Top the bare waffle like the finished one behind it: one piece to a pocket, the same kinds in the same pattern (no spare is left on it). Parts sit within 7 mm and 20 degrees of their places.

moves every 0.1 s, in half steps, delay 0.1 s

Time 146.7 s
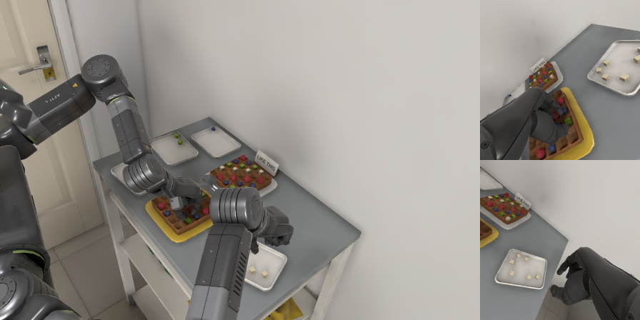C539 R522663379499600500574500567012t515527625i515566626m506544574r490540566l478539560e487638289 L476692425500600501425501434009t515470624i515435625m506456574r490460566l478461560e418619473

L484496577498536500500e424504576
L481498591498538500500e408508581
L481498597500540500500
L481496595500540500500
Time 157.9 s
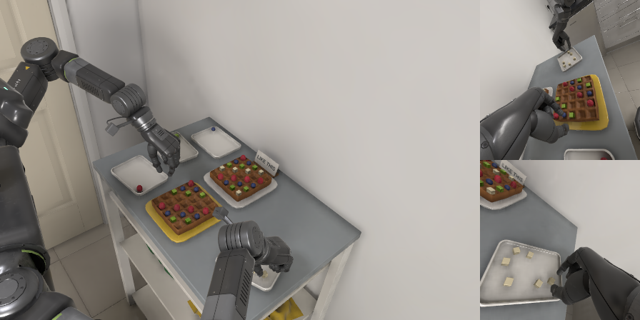C539 R528696386500600500582500558011t515528625i515565626m506544574r490540566l478539560e491648294 L456680457501600500407501536009t515470625i515436626m506456573r490460566l478461559e365624503

L465464602500460500500e430506500
L465466600502460500500
L467464604502460500500
L467464602502462500500
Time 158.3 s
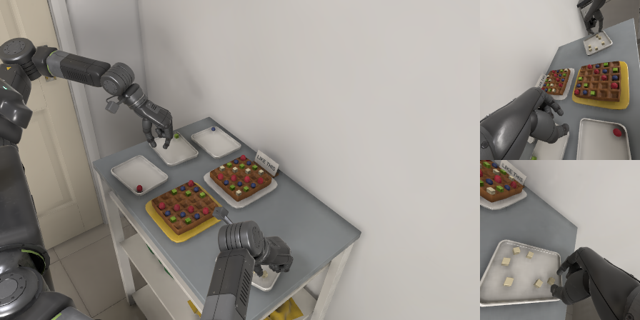C539 R528696386500600500582500558011t515528625i515565626m506544574r490540566l478539560e491648294 L450673476500600500401500512009t515470625i515436626m507456574r490460566l479461560e350625504

L467464602502462500500
L469466598500460502500e470504496
L471470590500462502500e478500495
R500500498 L477478565502468500500e486500497
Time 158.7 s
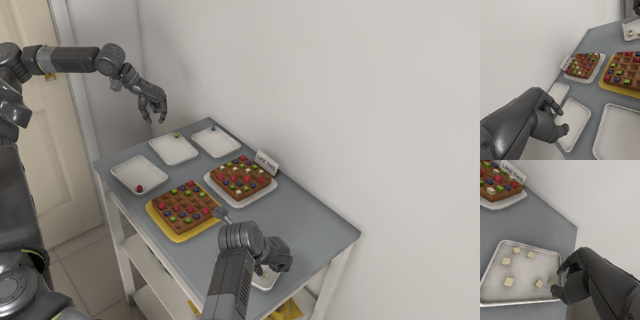C539 R528696386500600500582500558011t515528625i515565626m506544574r490540566l478539560e491647294 L442666500500600500402500479009t515470625i515436626m507456574r490460566l479461560e341628503

L486488539502478500500
L495494516502488500500
hold
hold
